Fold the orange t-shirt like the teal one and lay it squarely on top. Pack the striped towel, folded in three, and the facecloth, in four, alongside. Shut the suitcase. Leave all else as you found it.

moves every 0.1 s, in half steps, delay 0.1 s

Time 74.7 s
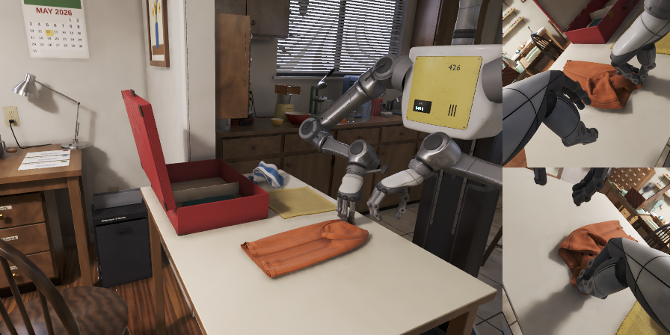C517 R591624507501600500443500418000t517545635i525552635m506556636r489552631e576571612 L607604473500600500600500499046t513480634i524418635m506419635r489418631e676557396

Rt502521491 L492512514500504503500e487506507
Rt502521491 L488516519
Rt502521491 L484520520500504503500
Rt502521491 L481524523500506503500
Rt502521491 L481524526500508503500
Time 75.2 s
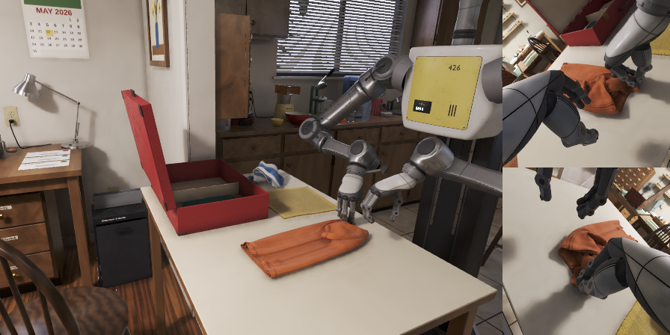C517 R591624507501600500443500418000t518544635i525552635m506556636r489552631e576571612 L603608477498600500600502496049t513482634i525417635m506417635r489416631e673559398

Rt502521491 L482526525500508503500
Rt502521491 L485528522502508504500
Rt502521491 L489528517502508504500
Rt502521491 L493528513502508504500
Rt502521491 L496528507
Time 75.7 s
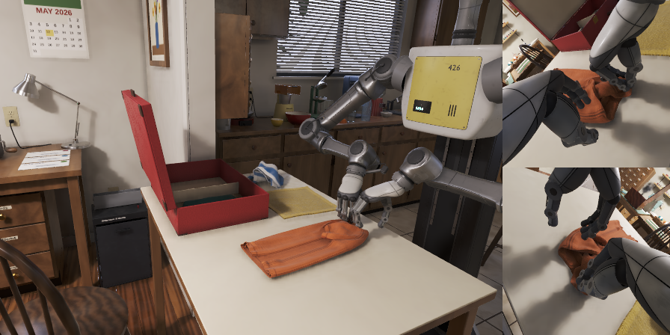C517 R591624507501600500443500418000t518544634i525552635m506556636r489552631e576571612 L599616483496600501599504488049t513482634i525417635m506417635r489416631e670564402

Rt502521491 L499526504e500506506
Rt502521491 L502524504
Rt502521491 L502522504
Rt502521491 L500520503
Rt502521491 L501518501
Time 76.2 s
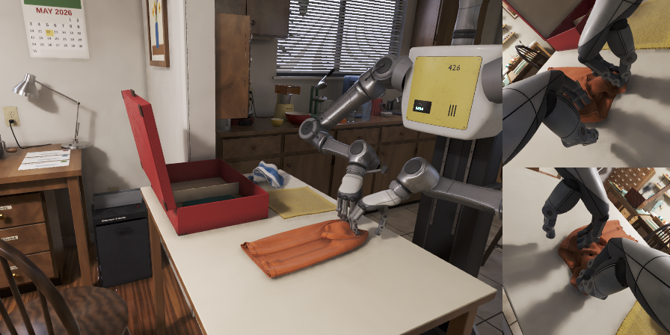C517 R591624507501600500443500418000t517544634i525552635m506556636r489552631e576571612 L598623484495600501599505487049t513482634i525417635m506417635r489416631e671566404

Rt502521491 L501516501
Rt502521491 L501514501
Rt502521491 L500510500
Rt502521491 L501508501m500499500
Rt502521491
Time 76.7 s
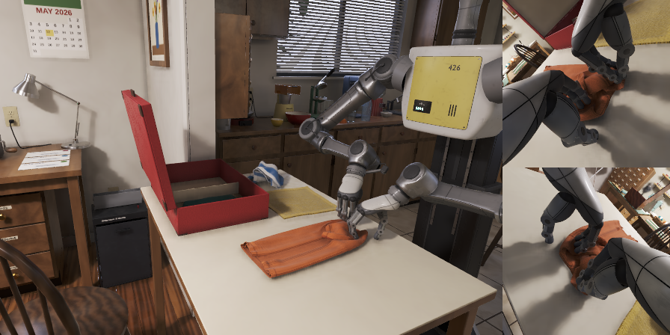C517 R591624507501600500443500418000t518544634i525552635m506556636r489552631e576571612 L598626484494600501599506487049t513482634i525417635m506418635r489416631e673568405

Rt502521491 L503506500
Rt502521491 Li501499501
Rt502521491 Lm500498501
Rt502521491
Rt502521491
Rt502521491 Lt500500501i500501500
Rt502521491 L503506500499500499500t501496501i500505500m500503501r500504500
Rt502521491 Lt501495500i500506499m500504500r500505500
Rt502521491 Lt501494500i500506500m500505500r500505500
Rt502521491 Li500506500m500505500r500505500
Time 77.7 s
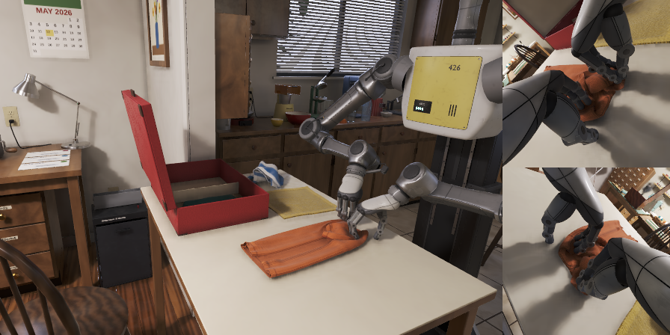C517 R591624507501600500443500418000t518544634i525552635m506556636r489552631e576571612 L598626484495600501599505487046t513482635i525420636m506419635r489419631e672568406

Rt502521491 Lr500505500
Rt502521491 Lt501494500i500506500m500504501r500505500
Rt502521491 Lt501494500i500506500m500504501r500505500
Rt502521491 Lt501494499i500506499m500505500r500505500
Rt502521491 Lt501494500i500507500m500505500r500505500
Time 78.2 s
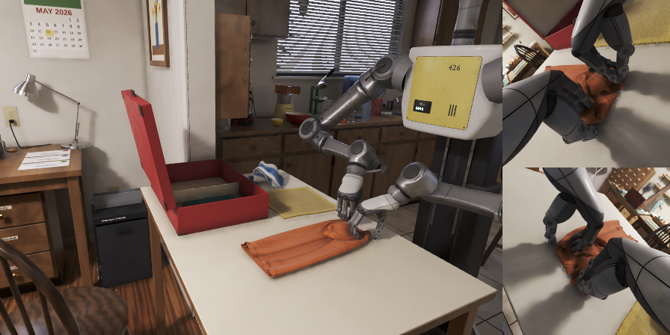C517 R591624507501600500443500418000t517544634i525552635m506556636r489552631e576571612 L597626484494600501599506487033t514475635i525427636m506425635r489426631e672568406

Rt502521491 Lt501495500i500506500m500505500r500505500
Rt502521491 Lt501496500i500506500m500504500r500506500
Rt502521491 Lt501495500i500507499m500504500r500506500
Rt502521491 Lt501495500i500507500m500504501r500506500
Rt502521491 Li499506500m500504501r500506500
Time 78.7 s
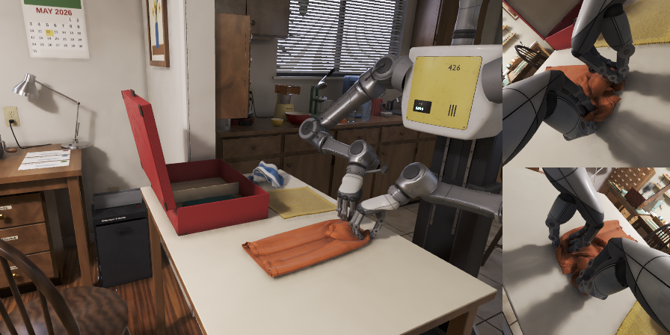C517 R591624507501600500443500418000t518544634i525552635m506556636r489552631e576571612 L597626484494600501599506487019t516468634i525435636m506432635r489434632e673568406

Rt502521491 Lt501495500i499507500m500504501r500506499
Rt502521491 Lt501495500i500508499m500505500r500507499
Rt502521491 Lt501495500i500508499m500505500r500506500
Rt502521491 Lt501494500i500503499m500505500r500505500
Rt502521491 Lt501493499m500505500r500506500
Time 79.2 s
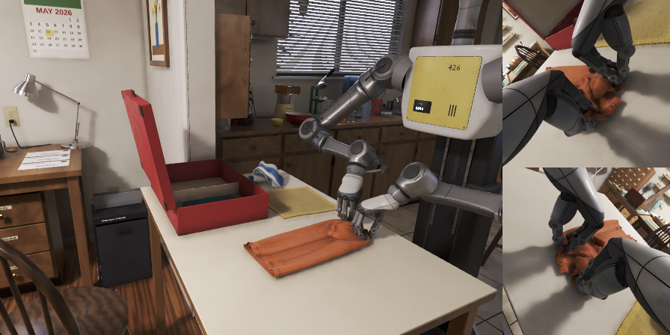C517 R591624507501600500443500418000t518544634i525552635m506556636r489552631e576571612 L597626484494600501599506487006t516463635i526443636m506439635r489442632e672568406

Rt502521491 Lt501495499m500502500
Rt502521491 Lt502486496i498508497m500502499r500504499
Rt502521491 Lt503474490i497514494m500505497
Rt502521491 Lt505464484i495520491m500508496
Rt502521491 Lt505464484
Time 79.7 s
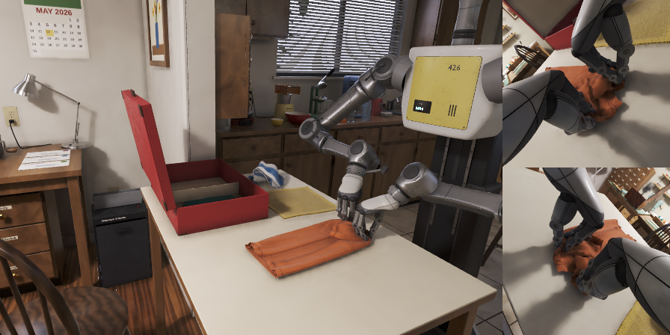C517 R591624507501600500443500418000t518544634i525552635m506556636r489552631e576571612 L597626484494600501599506487001t516462635i526447635m507443634r489447632e672568406

Rt502521491 Lt505465484
Rt502521491 Lt504465484m499507497
Rt502521491 Lt504465484
Rt502521491 Lt504465484
Rt502521491 Lt504465484
Rt502521491 Lt504465484
Rt502521491 Lt504465484
Rt502521491 Lt504465484
Rt502521491 Lt504465484
Rt502521491 Lt504465484
Rt502521491 Lt504465484
Rt502521491 Lt504465484
Rt502521491 Lt504465484
Rt502521491 Lt504465484
Rt502521491 Lt504465484
Rt502521491 Lt504465484
Rt502521491 Lt504465484
Rt502521491 Lt504465484
Rt502521491 Lt504465484
Rt502521491 Lt504465484
Rt502521491 Lt504465484
Rt502521491 Lt504465484
Rt502521491 Lt504465484
R500496500t502521491 L504502498t504465484
R499494499t502521491 L506496497500498497500t504465484
R497490500t502521491 L507490493t504465484
R497488500t502521491 L507484493498498496500t504465485
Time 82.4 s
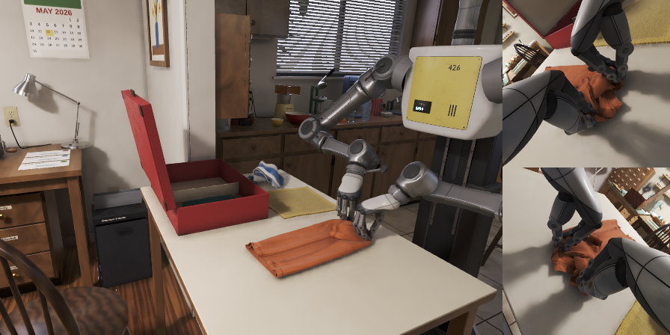C517 R591624507501600500443500418000t518544634i525552635m506556636r489552631e576571611 L598626483496600501599504488000t517461635i525446636m507443634r489448631e672568405

R497486500t502521491e489490495 L507480493498498496500t504465485
R497486500t502521491e489490495 L508480491500496494500t504465485
R497486500t502521491e490492496 L507480490t504465484
R496484499t502521491e490492496 L508480488500496497500t504465484m499508496
R496484499t502521491e490490496 L508478486t504465484
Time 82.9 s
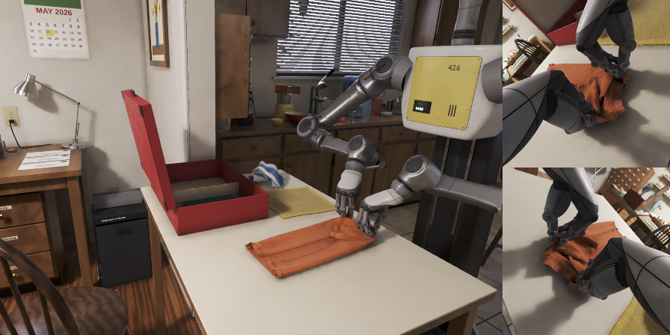C517 R590620507501600500443500418000t518545634i525552635m506556636r489552631e574569611 L600621481499600500599501490000t517460635i525446636m507442635r489448631e672565403

R496484499t502521491 L508480486499496499500t504466484
R497484500t502521491 L507482484499496499500t504466484
R497486500t502521491 L507484484500496500500t504466484e502482486
R496486499t502521491 L507484484t504466484
R496486499t502521491 L507486484500498500500t504466484
